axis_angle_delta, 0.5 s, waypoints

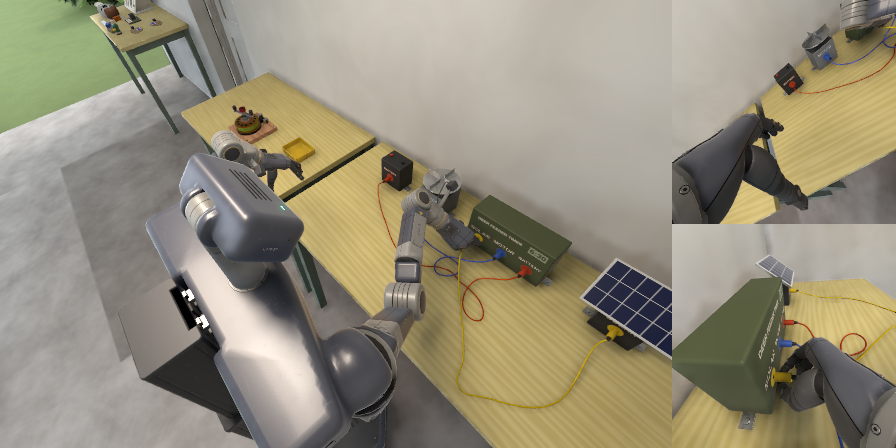R 663 -64 55, 64 -12 -76, -19 -98 0, 3, tips 8 39 121, 14 70 126, 7 45 63, -10 43 56, -22 41 51. L 287 393 230, 0 0 -100, -100 0 0, 96, tips 15 12 123, 21 -106 124, 4 -106 125, -13 -107 122, -28 -104 102. Base. Camera 19 -343 925, 32 55 -77, 78 -61 -12

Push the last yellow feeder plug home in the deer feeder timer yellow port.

right position: -2.2 -0.7 -0.9; rotation: -0.01 0.26 0.97 10.9; gripper: 0.7; thumb: 0.4 -0.6 0.2; index: 0.1 -0.4 0.0; middle: 0.0 -0.1 0.6; ring: 0.0 0.0 0.3; little: 0.0 -0.1 0.4
left position: 0.0 0.0 0.0; rotation: 0.60 -0.80 -0.03 0.1
base: 0.0 0.0 0.0
